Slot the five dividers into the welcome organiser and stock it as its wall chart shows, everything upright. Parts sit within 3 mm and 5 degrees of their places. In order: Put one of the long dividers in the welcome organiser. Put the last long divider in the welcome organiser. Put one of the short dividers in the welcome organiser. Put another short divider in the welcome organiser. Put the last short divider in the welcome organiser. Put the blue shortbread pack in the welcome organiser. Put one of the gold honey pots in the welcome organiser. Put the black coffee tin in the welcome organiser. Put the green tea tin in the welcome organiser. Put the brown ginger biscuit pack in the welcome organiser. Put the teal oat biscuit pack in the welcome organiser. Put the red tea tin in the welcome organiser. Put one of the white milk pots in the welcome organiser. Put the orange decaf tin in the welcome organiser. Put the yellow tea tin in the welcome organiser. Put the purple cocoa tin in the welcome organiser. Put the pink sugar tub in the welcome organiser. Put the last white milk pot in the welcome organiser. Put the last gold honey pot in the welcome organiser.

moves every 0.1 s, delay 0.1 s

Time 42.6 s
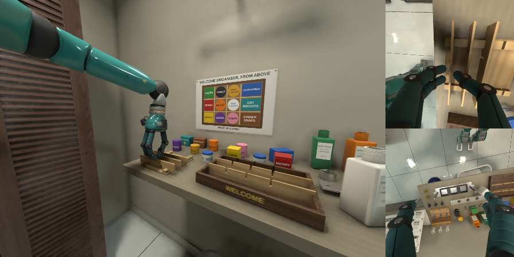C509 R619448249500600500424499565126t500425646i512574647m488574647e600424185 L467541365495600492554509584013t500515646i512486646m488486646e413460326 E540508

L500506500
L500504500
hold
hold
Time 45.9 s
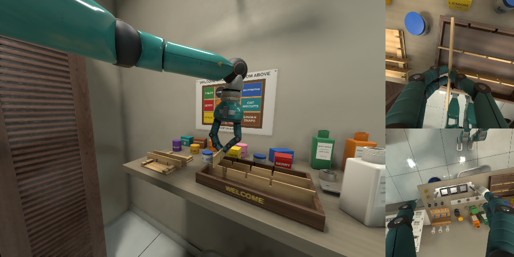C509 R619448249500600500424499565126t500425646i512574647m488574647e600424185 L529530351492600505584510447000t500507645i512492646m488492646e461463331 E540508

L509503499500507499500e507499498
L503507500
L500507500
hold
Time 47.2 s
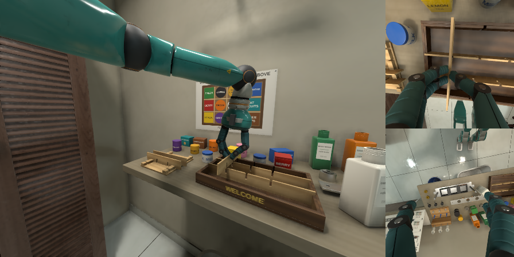C509 R619448249500600500424499565126t500425646i512574647m488574647e600425185 L532536351491599507581511442000t500507645i512492646m488492646e465465331 E540508

L500505500
L500505500
L500505500
L500504500
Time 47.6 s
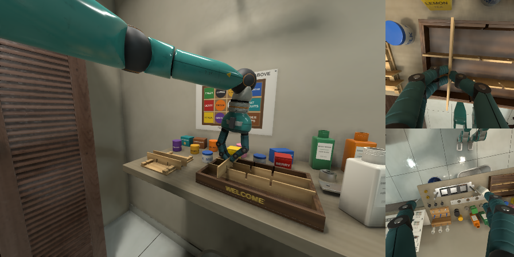C509 R619448249500600500424499565126t500425646i512574647m488574647e600425185 L532538351491599507581511442000t500507645i512492646m488492646e465466331 E540508

hold
L500501500
hold
hold
L500505500t500472482i500524487m500523487
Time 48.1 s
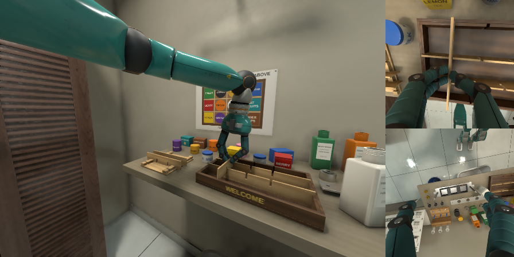C509 R619448249500600500424499565126t500425646i512574647m488574647e600425185 L532539351491599507581511442000t500507645i512492646m488492646e465467331 E540508

L500509500
L500511500
L500509500
L500507500
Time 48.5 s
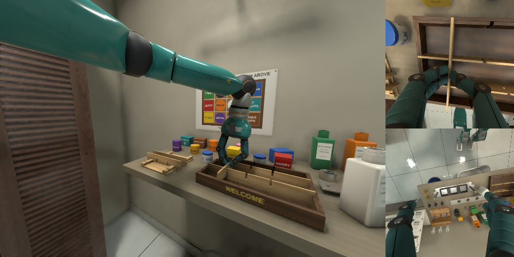C509 R619448249499600500424499565126t500425646i512574647m488574647e600425185 L532543351491599507581511442000t500507645i512492646m488492646e465469331 E540508

L500505500
hold
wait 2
Lt500485492i500513494m500512494
Lt500501500i500501500m500501500
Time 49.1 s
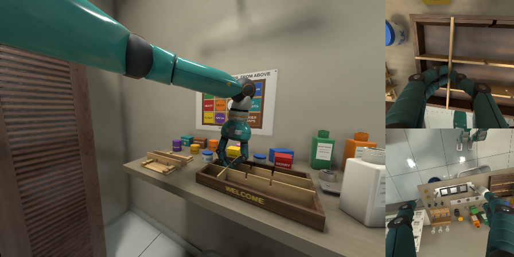C509 R619448249499600500424499565126t500425646i512574647m488574647e600425185 L532544351492599507581511442000t500507645i512492646m488492646e466469331 E540508

Lt500502500i500499500m500499500
Lt500502500i500497500m500497500
Lt500503500i500496500m500496500
L500501500t500506500i500495500m500495500
Lt500506500
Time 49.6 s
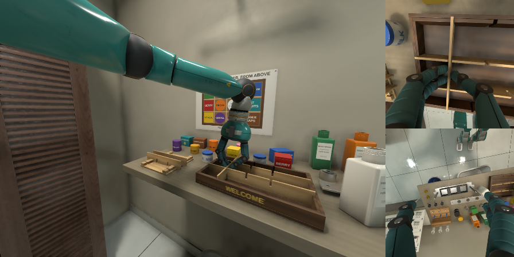C509 R619448249499600500424499565126t500425646i512574647m488574647e600425185 L532544351491599507581511442007t500512645i512488646m488487646e465470331 E540508

Li500498500m500498500
hold
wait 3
L500496500
L500491500
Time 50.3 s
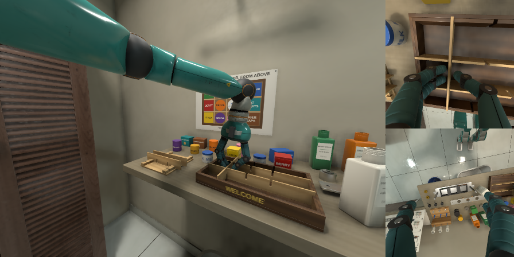C509 R619448249500600500424499565126t500425646i512574647m488574647e600425185 L532544351491599507581511442013t500516645i512486646m488486646e465469331 E540508

L499483500500499500500
L496477501500497500500
L487476505500491500500
L478480509500484500500
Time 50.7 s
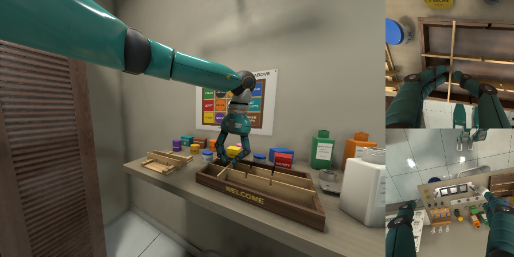C509 R619448249499600500424499565126t500425646i512574647m488574647e600425185 L531536352491599507583511445013t500516645i512486646m488486646e462465331 E540508

L465487513500474500500
L455493517500467500500
L448498519499462500500
L445500520499459500500
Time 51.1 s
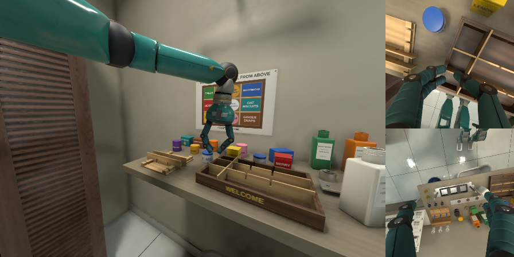C509 R619448249499600500424499565126t500425646i512574647m488574647e600425185 L514531358490599503598510482013t500516645i512486646m488486646e448462333 E540508

L443500521500458500500e458493498
L443500521500458500500
L444500521500458500500
L445500520500459500500
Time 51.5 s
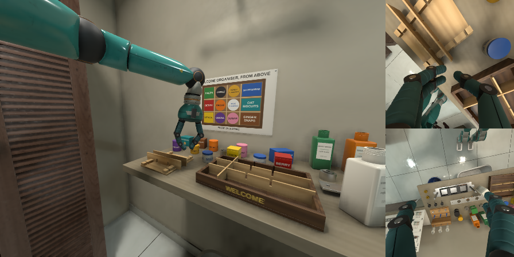C509 R619448249499600500424499565126t500425646i512574647m488574647e600425185 L490531366491600496590510542013t500516645i512486646m488486646e430460331 E540508

L452500518500464500500
L461500514500471500500
L473500510501480500500
L484500506500488500500
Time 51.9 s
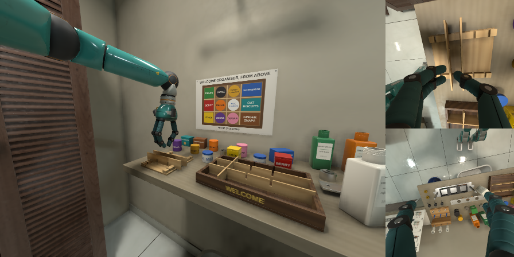C509 R619448249500600500424499565126t500425646i512574647m488574647e600425185 L471531373495600492559510580013t500516645i512486646m488486646e419459328 E540508

L493500502500495501500
L498500501
hold
L500500500500500500500
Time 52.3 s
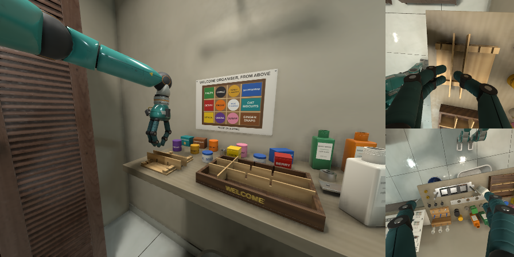C509 R619448249499600500424499565126t500425646i512574647m488574647e600424185 L468531374494600492553510584013t500516645i512486646m488486646e419459328 E540508

L500501500
L503505498
L506510496
L507515495500501500500
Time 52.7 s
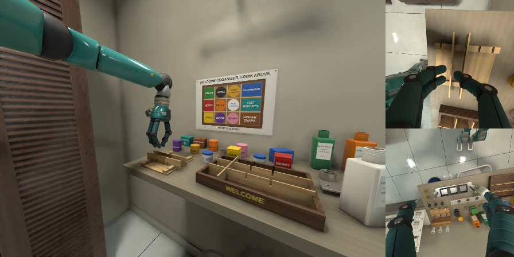C509 R619448249500600500424499565126t500425646i512574647m488574647e600424185 L470533374495600492553510584013t500516645i512486646m488486646e419460328 E540508

L506518496
L504518497
L501516499
L500513500
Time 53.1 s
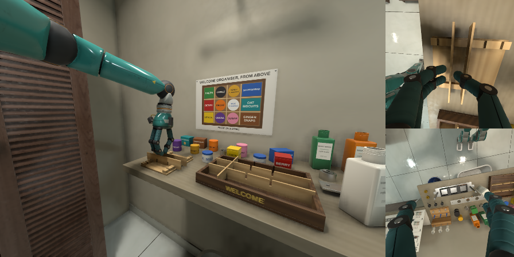C509 R619448249500600500424499565126t500425646i512574647m488574647e600424185 L471541372495600492554510584013t500516645i512486646m488486646e420463329 E540508

L500510500
L500506500
L500504500
hold
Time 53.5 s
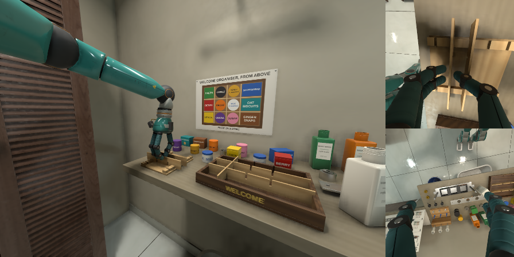C509 R619448249500600500424499565126t500425646i512574647m488574647e600424185 L471544372495600492554510584013t500516645i512486646m488486646e421464329 E540508

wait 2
Lt500496500i500504500m500504500
hold
Lt500496500i500504500
Lt500496500i500505500m500504500
